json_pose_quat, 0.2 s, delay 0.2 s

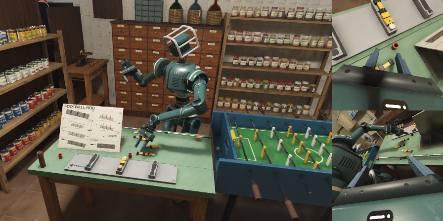R 316 -241 353, 10 93 -36, 89 -24 -38, 110. L 579 275 73, 63 6 -77, 11 -99 1, 46. Base. Camera 1183 1322 927, -55 -71 -44, -80 60 4
{"right": {"position": [0.316, -0.241, 0.353], "rotation": [0.456, -0.716, -0.412, -0.332], "gripper": 0.110}, "left": {"position": [0.579, 0.275, 0.073], "rotation": [0.013, -0.940, -0.053, -0.335], "gripper": 0.046}, "base": [0.000, 0.000, 0.000]}

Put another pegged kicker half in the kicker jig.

{"right": {"position": [0.316, -0.241, 0.354]}, "left": {"position": [0.464, 0.269, 0.062], "rotation": [-0.076, -0.922, 0.192, -0.328]}}
